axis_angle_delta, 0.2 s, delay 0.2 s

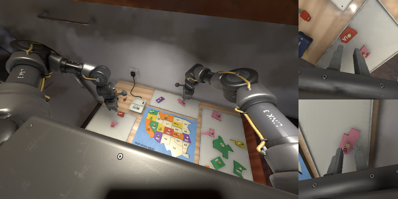R 630 -126 59, 0 0 -100, 100 9 0, 24. L 380 329 114, 0 0 -100, -92 -40 0, 24. Base. Camera 119 19 728, 53 15 -83, 27 -96 0

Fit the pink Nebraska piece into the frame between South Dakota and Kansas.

right position: 0.0 0.0 -0.7; rotation: -0.57 0.31 0.76 0.2
left position: 0.0 0.0 0.0
base: 0.0 0.0 0.0
